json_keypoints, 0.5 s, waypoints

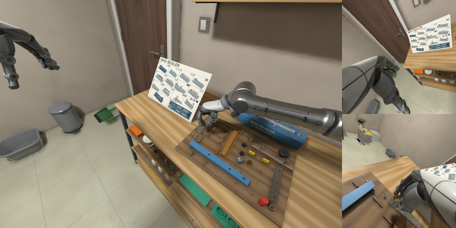R 632 -135 96, 1 4 -100, 42 91 4, 7, tips 16 37 134, 25 63 135, 6 59 134, -11 47 60. L 472 400 414, 0 0 -100, -100 0 0, 104, tips 9 10 133, 25 -112 135, 6 -113 135, -11 -113 131. Base. Camera 139 6 569, 76 5 -65, 6 -100 0
{"right": {"points": [630.7, -139.9, 216.2, 626.2, -147.9, 95.8, 637.8, -123.0, 96.8], "thumb": [16.4, 37.3, 133.8], "index": [25.4, 63.3, 135.2], "middle": [6.1, 58.7, 134.4], "ring": [-10.7, 47.0, 60.1]}, "left": {"points": [472.5, 399.9, 533.7, 410.4, 399.7, 413.9, 534.1, 399.7, 413.6], "thumb": [8.8, 10.0, 133.1], "index": [24.9, -112.4, 134.9], "middle": [6.5, -112.6, 135.3], "ring": [-11.3, -113.3, 131.3]}, "base": [0.0, 0.0, 0.000]}

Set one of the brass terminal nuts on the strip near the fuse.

{"right": {"points": [678.2, -260.4, 265.2, 672.6, -262.8, 144.9, 690.1, -253.2, 145.6], "thumb": [15.4, 52.3, 128.8], "index": [23.3, 52.4, 131.2], "middle": [6.1, 54.7, 133.4]}, "left": {"points": [473.0, 399.7, 533.4, 411.0, 399.7, 413.5, 534.7, 399.7, 413.4]}, "base": [0.1, 0.0, 0.000]}
